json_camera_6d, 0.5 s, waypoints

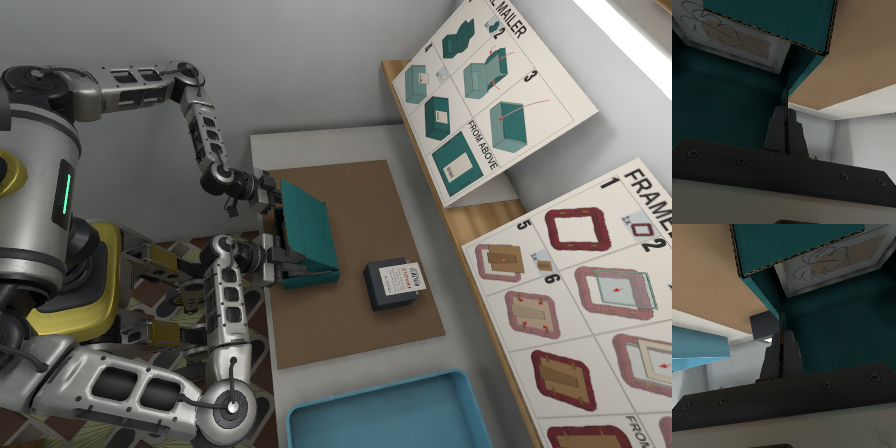R -88 104 764, 71 22 67, -12 -90 42, 2. L -126 -67 853, 70 17 69, -26 -84 48, 2. Base. Camera 865, 10 -47 -88
{"right": {"position": [-0.088, 0.104, 0.764], "rotation": [-0.693, 0.374, 0.616, -0.117, -0.902, 0.416], "gripper": 0.002}, "left": {"position": [-0.126, -0.067, 0.853], "rotation": [-0.663, 0.512, 0.547, -0.258, -0.841, 0.475], "gripper": 0.002}, "base": [0.000, 0.000, 0.000]}

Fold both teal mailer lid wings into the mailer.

{"right": {"position": [-0.104, 0.118, 0.782], "rotation": [-0.511, 0.434, 0.742, -0.155, -0.895, 0.417], "gripper": 0.000}, "left": {"position": [-0.142, -0.056, 0.873], "rotation": [-0.491, 0.521, 0.698, -0.222, -0.850, 0.478], "gripper": 0.000}, "base": [0.000, 0.000, 0.000]}
